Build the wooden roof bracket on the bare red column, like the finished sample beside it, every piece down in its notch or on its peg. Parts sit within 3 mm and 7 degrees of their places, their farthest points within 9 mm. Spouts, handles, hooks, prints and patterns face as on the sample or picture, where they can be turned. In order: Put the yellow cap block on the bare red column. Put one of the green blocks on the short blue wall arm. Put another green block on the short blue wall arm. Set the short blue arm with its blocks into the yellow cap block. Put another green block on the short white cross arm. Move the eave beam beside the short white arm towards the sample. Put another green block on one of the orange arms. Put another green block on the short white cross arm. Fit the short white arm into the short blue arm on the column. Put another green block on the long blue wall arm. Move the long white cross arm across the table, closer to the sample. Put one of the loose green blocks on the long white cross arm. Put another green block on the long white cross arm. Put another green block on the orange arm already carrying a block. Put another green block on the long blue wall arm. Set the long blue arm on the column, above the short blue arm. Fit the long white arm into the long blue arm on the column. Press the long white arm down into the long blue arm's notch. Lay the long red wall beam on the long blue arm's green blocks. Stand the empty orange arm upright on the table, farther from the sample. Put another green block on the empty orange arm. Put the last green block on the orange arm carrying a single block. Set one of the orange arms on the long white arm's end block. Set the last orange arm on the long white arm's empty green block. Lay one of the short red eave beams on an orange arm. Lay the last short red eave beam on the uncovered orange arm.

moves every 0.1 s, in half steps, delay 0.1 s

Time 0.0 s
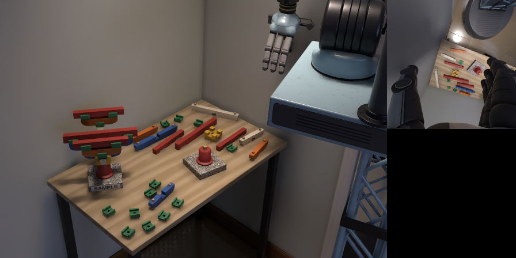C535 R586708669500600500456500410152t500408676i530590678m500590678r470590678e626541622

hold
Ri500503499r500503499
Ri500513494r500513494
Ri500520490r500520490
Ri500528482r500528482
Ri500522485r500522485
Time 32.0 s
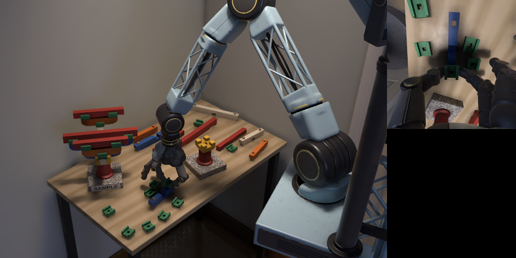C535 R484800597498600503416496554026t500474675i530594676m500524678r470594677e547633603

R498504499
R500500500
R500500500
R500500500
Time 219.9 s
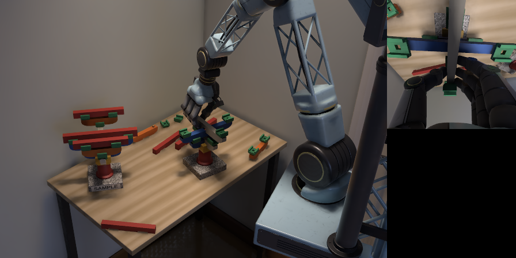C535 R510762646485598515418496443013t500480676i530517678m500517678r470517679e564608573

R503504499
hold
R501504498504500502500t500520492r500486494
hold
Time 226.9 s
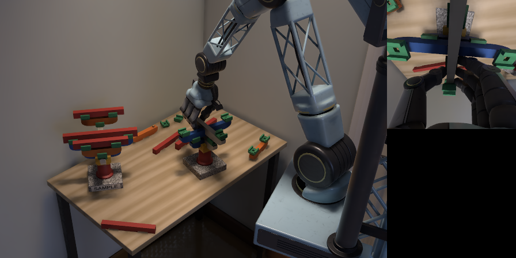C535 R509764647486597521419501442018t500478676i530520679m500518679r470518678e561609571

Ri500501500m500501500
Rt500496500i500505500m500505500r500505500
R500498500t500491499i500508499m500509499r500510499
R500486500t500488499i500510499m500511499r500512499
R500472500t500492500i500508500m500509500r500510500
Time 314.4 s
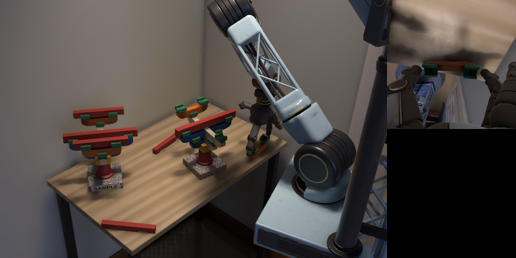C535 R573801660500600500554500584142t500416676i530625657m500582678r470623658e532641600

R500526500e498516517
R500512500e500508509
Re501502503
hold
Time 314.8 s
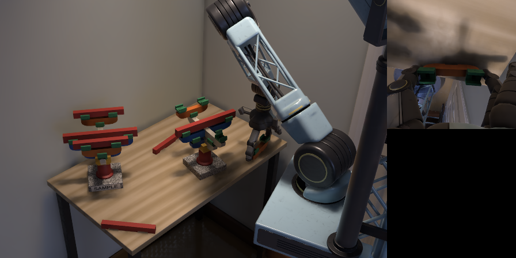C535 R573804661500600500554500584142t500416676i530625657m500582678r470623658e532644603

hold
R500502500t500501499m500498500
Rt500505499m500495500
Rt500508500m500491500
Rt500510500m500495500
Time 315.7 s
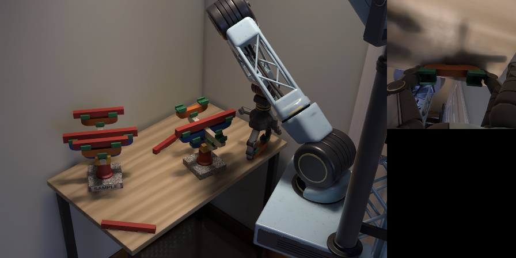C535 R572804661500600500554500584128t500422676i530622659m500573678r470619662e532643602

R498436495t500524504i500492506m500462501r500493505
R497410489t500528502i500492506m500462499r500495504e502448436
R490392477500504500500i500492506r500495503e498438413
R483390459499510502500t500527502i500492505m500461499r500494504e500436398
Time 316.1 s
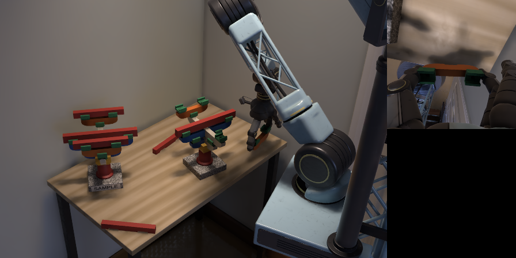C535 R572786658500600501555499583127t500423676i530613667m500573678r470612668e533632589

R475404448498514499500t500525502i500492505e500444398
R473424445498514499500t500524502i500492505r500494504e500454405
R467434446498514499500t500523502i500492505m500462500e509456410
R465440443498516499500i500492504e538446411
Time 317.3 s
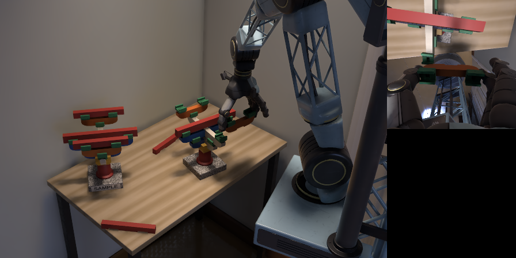C535 R542747621501600501581499559127t500423676i530594676m500573678r470602673e570599541

R425510467498510499500
R449526482
R476526494499502502500r500497501
R493518501
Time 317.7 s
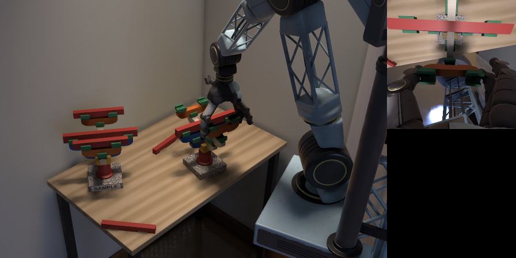C535 R530751616502600500583499555127t500423676i530594676m500573678r470597675e563602540

R499508502
hold
hold
R500500500
hold
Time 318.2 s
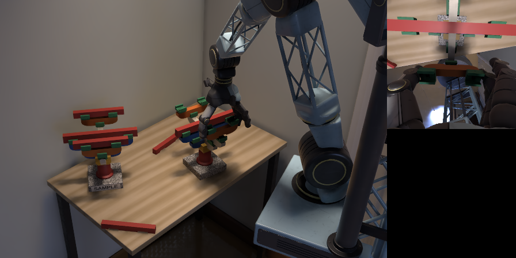C535 R530753617501600500584499555127t500423676i530594676m500573678r470595676e561602541

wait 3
R500502500
R500504500497500501500
R500506500
R502506501
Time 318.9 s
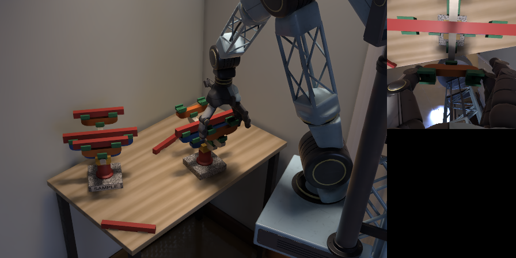C535 R530753616501600499584500555127t500423676i530594676m500573678r470595676e560602542

R501504498
R500504500
R500506500
R500506500
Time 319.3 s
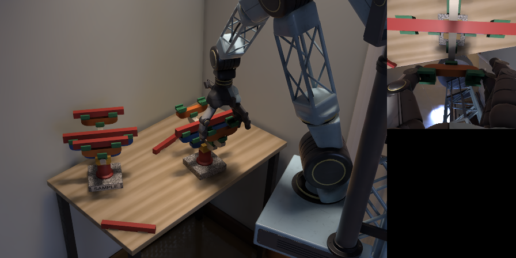C535 R530755616500600499584500555127t500423676i530594676m500573678r470595676e559603542

R500506500
R500506500
hold
hold
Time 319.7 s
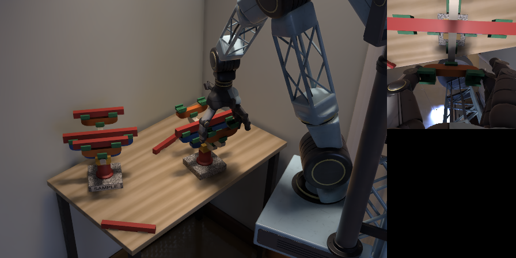C535 R530756616501600499584500555127t500423676i530594676m500573678r470595676e558603542

hold
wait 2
R501502498500498500500
hold
R501504498
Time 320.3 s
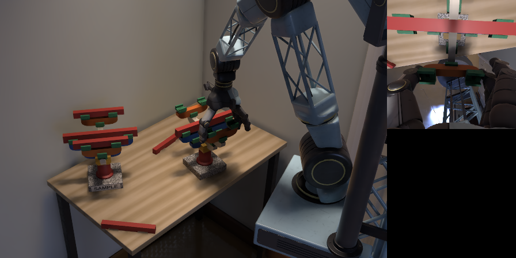C535 R530756616500600499583500556127t500423676i530594676m500573678r470595676e558603542

hold
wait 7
R500498500t500513502m500479502
Rt500501500m500500501
Rt500499500m500501500
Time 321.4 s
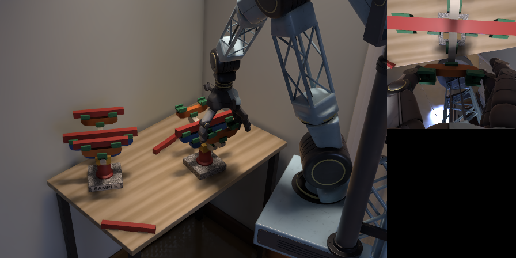C535 R530756616500600499583500556127t500422676i530594676m500573678r470595676e558603542

R500502500
Rt500499500m500499500
R502498501t500499500m500500501
R501484498t500496501m500503501
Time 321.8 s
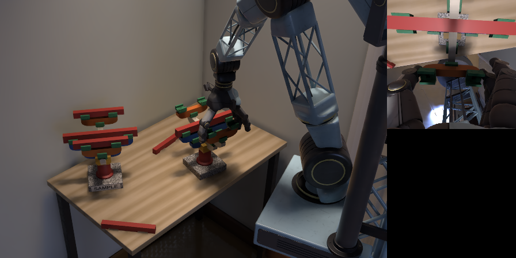C535 R530757616501600499583500556132t500420676i530594676m500575678r470595676e558603542

R499468497t500496501m500503500
R494442494i500504498m500503500r500504498
R484428487t500499500i500515492m500503500r500516492
R462440469i500517491m500503499r500520489
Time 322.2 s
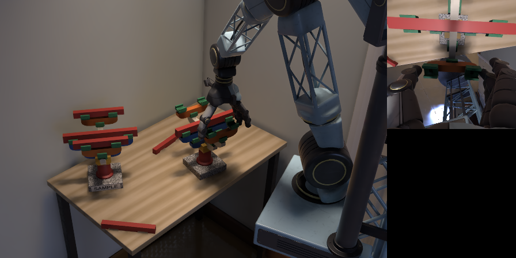C535 R529747615500600499583500556139t500416677i530596675m500579679r470597675e570599539

R440468450i500520487r500518489
R426492443t500500499i500517488r500510492
R430504445i500511492m500501500r500506495
R450508458i500507495r500505496
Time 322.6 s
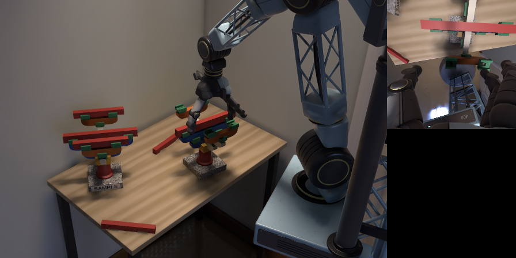C535 R517741605501600499583500556141t500417676i530619661m500581678r470616664e571599535

R468508472i500504497r500505496
R485504485r500505496
R492502494r500505496
Rr500505496
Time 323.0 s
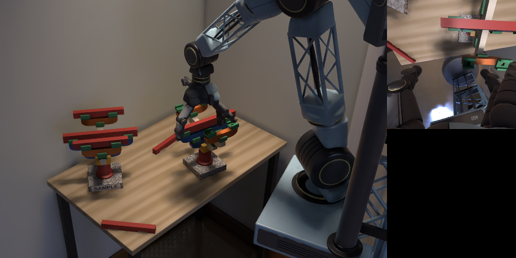C535 R511743600501600499583500556142t500417676i530625657m500582678r470621661e569599534

hold
hold
R500484500t500502500m500498500
R497470496t500505500m500495500
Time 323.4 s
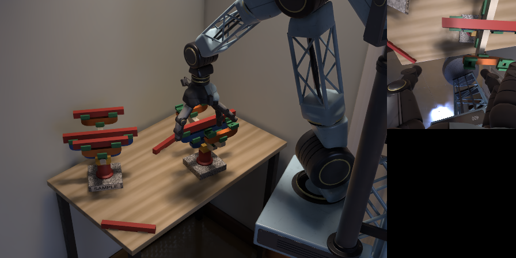C535 R511743599501600499583500556142t500417676i530625657m500582678r470624657e570599534

R491466484500496500500t500508500m500492500
R478478465500492500500t500510500m500490500
R460508443501484498500t500509500m500489500
R445536424501476498500t500507500m500489500
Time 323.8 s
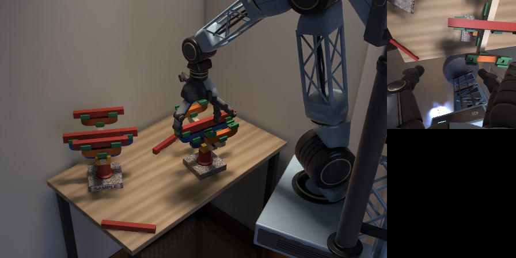C535 R507737594500600499581500559123t500426676i530625657m500572678r470625657e574598533

R435558414500470500500t500506500m500488500e435516465
R433566413499468502500t500506500m500488500
R432572414499468502500t500507500m500488500
R430574418499468502500t500508500m500489500
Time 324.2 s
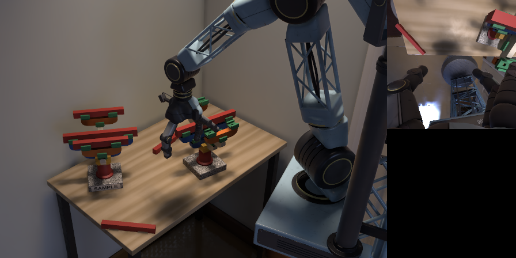C535 R493750576501600500566499575102t500432676i530625657m500558678r470625657e559603525

R428576421499468502500t500508500m500489500
R428578426501468503500t500509500m500488500
R426580429501468503500t500509500m500488500
R422580434498466504500t500509500m500488500
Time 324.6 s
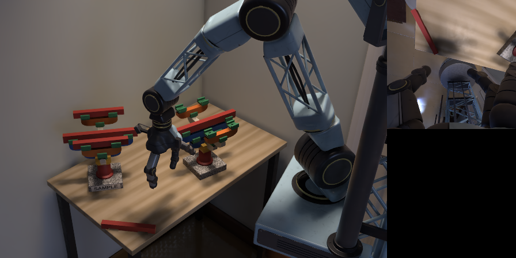C535 R478766559502600501546499589080t500441676i530625657m500545678r470625657e540611518

R419582444498466504500t500509500m500488500
R416584453499466502500t500509500m500488500
R419580469499468502500t500511500m500489500
R426574486498470504500t500512500m500495500
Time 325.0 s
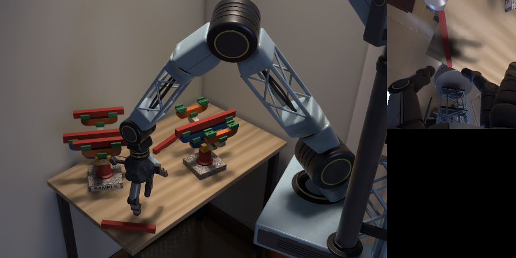C535 R461784547502600501522499597056t500451676i530625657m500531678r470625657e521624516

R445556505498480504500t500512500m500496500
R467540516t500512500
R484522514501498503500t500512500
R494512508t500503499m500495499r500499500
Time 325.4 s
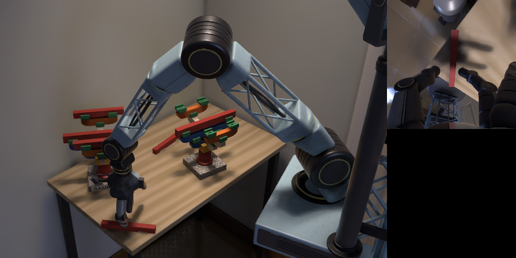C535 R451795548501600500511500599038t500464676i530625657m500526678r470625657e512632519

Rt500508498i500497503m500487496r500496504
Rt500503500i500499500m500501500r500501500
Rt500502500m500501500
Rt500502501i500502498m500507502
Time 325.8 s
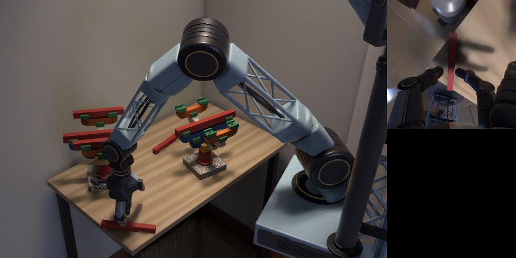C535 R451796549500600501510499599026t500471675i530622659m500520677r470623658e511633519

hold
Rt500502500m500503501
hold
hold
R502512501
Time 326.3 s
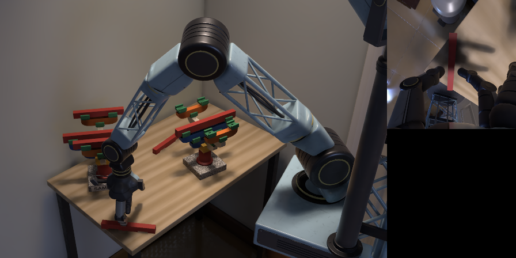C535 R451796549500600501510499599029t500472676i530625657m500525678r470625657e511633519

R502526501
R500538500
R498538499
R500532500
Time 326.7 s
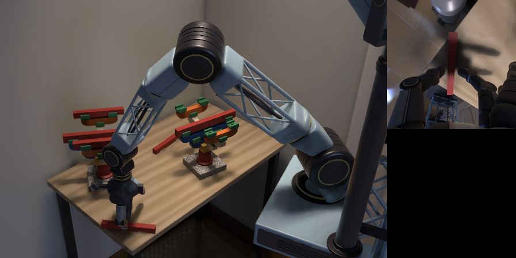C535 R451803549500600501510499599029t500472676i530625657m500525678r470625657e507637520

R500520500
R500510500499502502500
hold
hold
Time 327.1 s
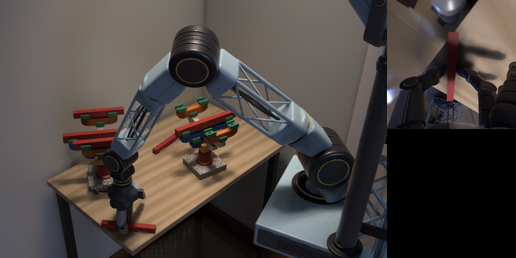C535 R451806549500600500511500599029t500472676i530625657m500525678r470625657e506639521

hold
R502500501t500503500m500496500
R502502501t500507500m500493500
R500502500t500510500m500490500
Rt500510500m500495500
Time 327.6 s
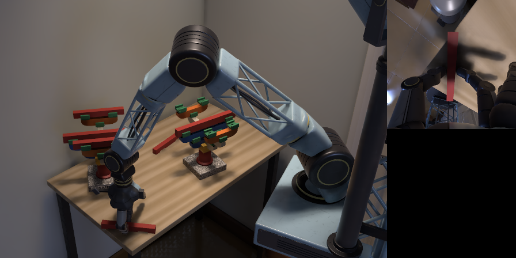C535 R451806549500600500511500599019t500477676i530625657m500519678r470625657e506639521

Rt500505500m500495500
R502498501t500506497i500497503m500488495r500497502
R506488497t500513494i500493506m500475489r500493506
R514472491500498500500t500517491i500493506m500469484r500493506
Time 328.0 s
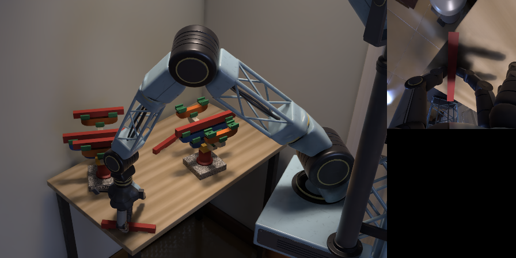C535 R451805548500600500511500599014t500480676i530623659m500518678r470622659e506638521

R538448493500496500500t500517492i500492506m500471486r500492506
R563428501500492500500t500519492i500492506m500469485r500492506
R580418520500486500500t500520492i500492506m500467484r500492506
R587416537501482498500t500520491i500492505m500467483r500492505
